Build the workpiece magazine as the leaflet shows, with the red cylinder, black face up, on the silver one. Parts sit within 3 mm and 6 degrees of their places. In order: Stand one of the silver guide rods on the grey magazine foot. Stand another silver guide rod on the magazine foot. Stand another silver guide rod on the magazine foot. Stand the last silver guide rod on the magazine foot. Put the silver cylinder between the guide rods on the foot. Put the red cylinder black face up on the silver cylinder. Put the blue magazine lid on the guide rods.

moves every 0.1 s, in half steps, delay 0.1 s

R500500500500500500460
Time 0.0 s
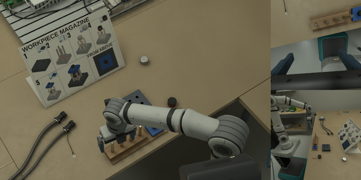C556 R485869436499600500590500543110e566780399

R497510505500498500460
R494524517500496500460
R488546532500492500460
R483564545500488500460
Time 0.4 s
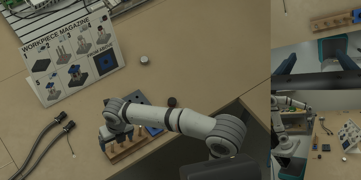C556 R484872439499600500589500545092e564780400

R480576551500484500460
R480580553500484500460
R484572542500488500460
R489556528
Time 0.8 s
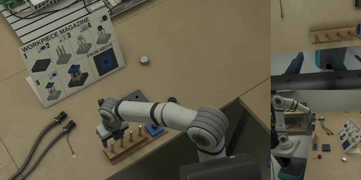C556 R481888449500600500584500554056e553783407

R494534515
hold
hold
hold
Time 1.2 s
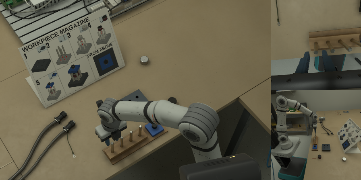C556 R479894452500600500583500555030e547785411

R500502500
R500518500
R500536498
R500546498
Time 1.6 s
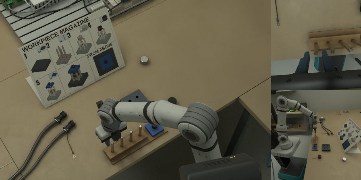C556 R479897452500600500583500555030e546785412

R500544498
R500526500
hold
R502500500
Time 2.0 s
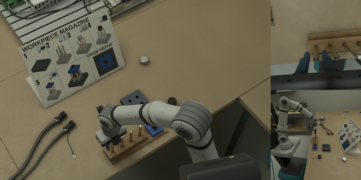C556 R479904452500600500583500555030e542786414

R502500500502500500470
R500500500
R500500500500500500500
R500500500
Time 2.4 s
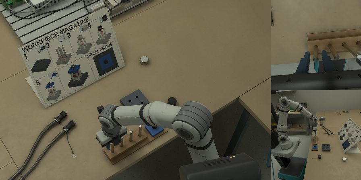C556 R480904452500600501583500555024e542786414

hold
hold
hold
hold
R500478500
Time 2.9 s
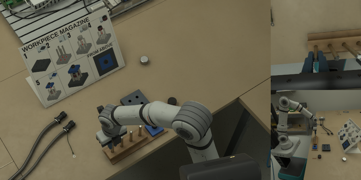C556 R480904452500600500583500555011e542786414

R500458500
R501440504
R505438515
R513450550
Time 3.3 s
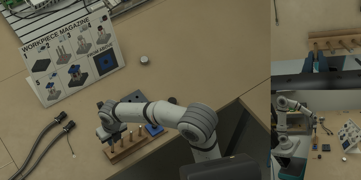C556 R480895452499600501583500555011e546785412

R524468583
R529484605
R528492609
R528498609
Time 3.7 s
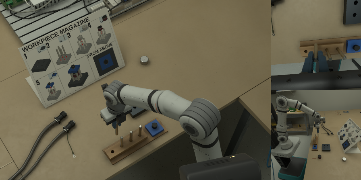C556 R485889470499600500583500555011e548785416

R530500610
R530500610
R531500608
R529504607
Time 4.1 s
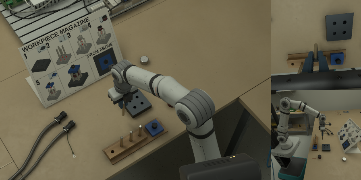C556 R491889493500600500583500555011e546789427

R528508603
R522514581
R514518555
R506514526
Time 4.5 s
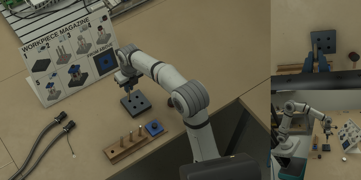C556 R496891511500600500583500555011e544794439

hold
hold
R500498498500500502500
hold
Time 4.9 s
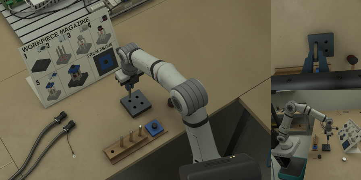C556 R497892514500600501583500555011e543796441

hold
R502514498
R504530499
R504536499
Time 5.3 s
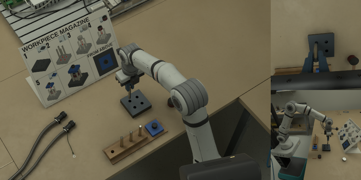C556 R497894513499600500583501555011e543796442

R502530500
R500526500
R500526500
R500524500
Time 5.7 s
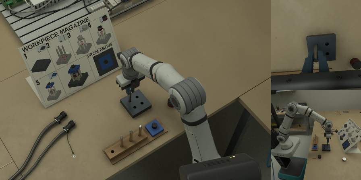C556 R497901514499600500583501555011e542797444

R500522500
R500514500
hold
hold
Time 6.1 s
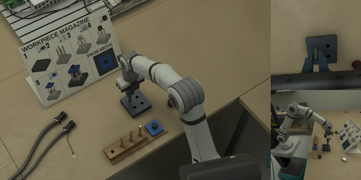C556 R497905514499600500583501555011e541799445

R500502500500500500511
hold
hold
hold
hold
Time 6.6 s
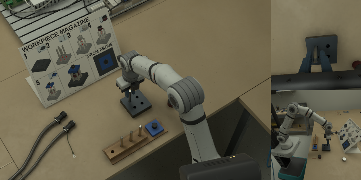C556 R497905514499600500583501555022e541799445

hold
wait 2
R500480498
R500458498
R502436492
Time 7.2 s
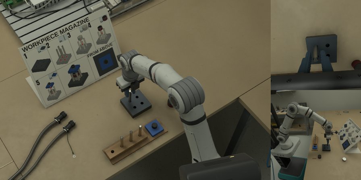C556 R497902513499600500583501555022e541798445

R501428480
R500440447
R501464414500500500508
R503486396
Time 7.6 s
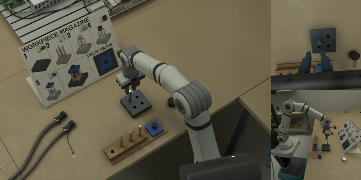C556 R497890506499600501583501555022e545793437

R504494392
R502498392
R502502392
R501508396
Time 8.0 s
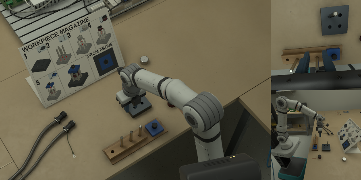C556 R498889484499600501583500555030e551786422

R502516402
R503524427
R502526455
R500518482
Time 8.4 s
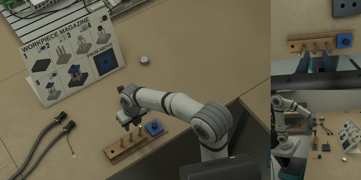C556 R498892466499600501583500555030e556783412

R499508494
hold
R500500500
R500502500500500498500
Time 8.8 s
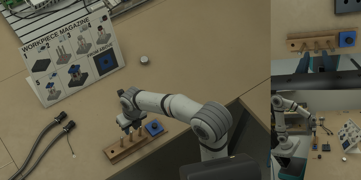C556 R498894464499600500583501555030e555783412

R500518500
R500536502
R500546502
R502542500
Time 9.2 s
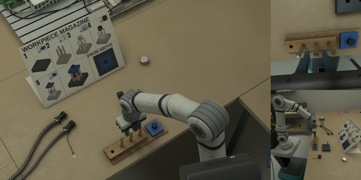C556 R498898464500600501583500555030e554783413

R500526500
R500510500
hold
R500500498500500500470
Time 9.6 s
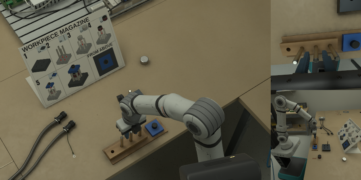C556 R498904465500600501583500555030e551784416

hold
hold
hold
hold
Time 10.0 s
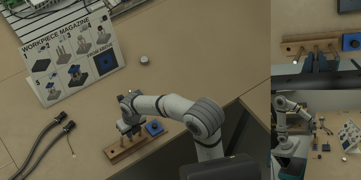C556 R498904464500600501583500555011e551784416

hold
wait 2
R500478500
R500456502
R503436507
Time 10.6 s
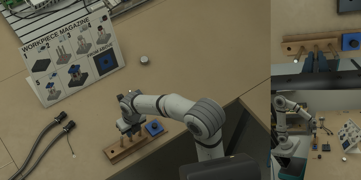C556 R498903464500600501583500555011e551784415

R504432519
R506448555
R510470591
R513490614
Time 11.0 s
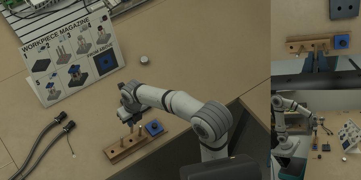C556 R499889472500600501583500555011e556783413

R516496617
R516500617
R514500618502498500500
R514502618
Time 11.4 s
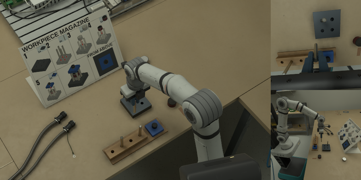C556 R502889496500600500583500555011e551787426

R513504612
R511514587
R507522557
R502516525
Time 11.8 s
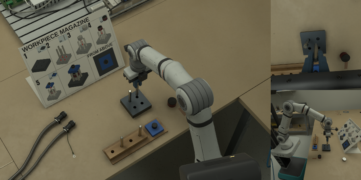C556 R505891517500600500583500556011e547794441

R500506508500500500500
hold
hold
R500516498
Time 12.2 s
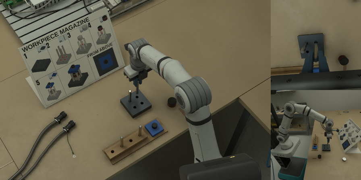C556 R505892519500600500583500556011e546796444

R500532498
R500536500
R500530500
R500526498
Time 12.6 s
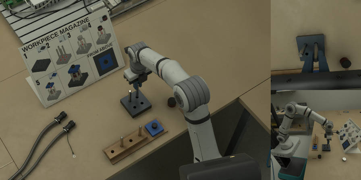C556 R505898519500600500583500556011e546797445

R500524498
R500524500
R500522500
R500514500
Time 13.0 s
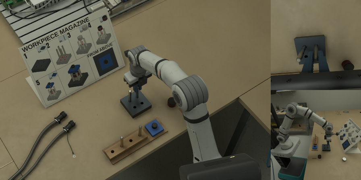C556 R505904519500600500583500556011e545799447

R500504500
hold
hold
R500502500500500500511
hold
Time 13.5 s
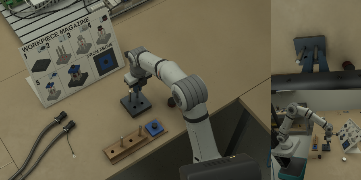C556 R505905519500600500583500556011e544799448

hold
hold
hold
hold
R500480500
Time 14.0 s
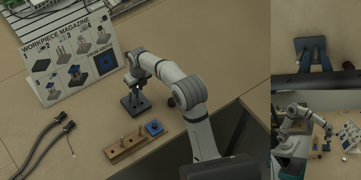C556 R505905519500600500583500556022e544799448

R500456498
R498432491
R495426476
R486444443
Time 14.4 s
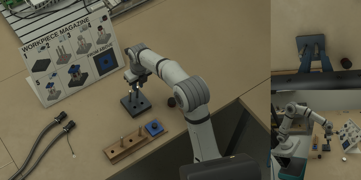C556 R505897518500600500583500556022e546797445

R477468413500500500508
R470486397
R471494393
R473498393
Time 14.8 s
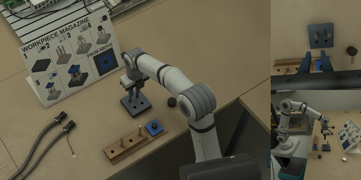C556 R502889505500600501583500556023e548790432

R473500393
R473500393
R471502393
R473508395
